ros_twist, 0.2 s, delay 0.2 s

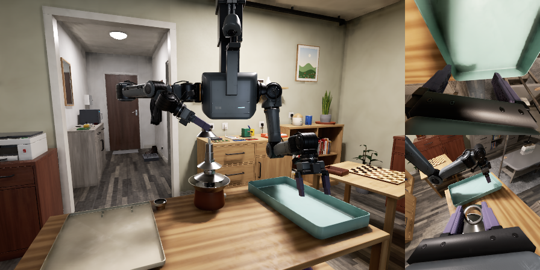R 384 -152 378, -2 85 -53, 100 3 1, 41. L 509 274 122, 31 5 -95, -2 100 5, 94. Base. Camera 1298 -196 473, -99 3 -14, 3 100 0

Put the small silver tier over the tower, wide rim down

right_twist: {linear: {x: -0.027, y: 0.012, z: -0.065}, angular: {x: -0.01, y: -0.01, z: 0.05}}
right_gripper: {position: 0.029}
left_twist: {linear: {x: 0.000, y: 0.000, z: 0.000}, angular: {x: 0.00, y: 0.00, z: 0.00}}
left_gripper: {position: 0.094}
cmd_vel: {linear: {x: 0.000, y: 0.000}, angular: {z: 0.00}}
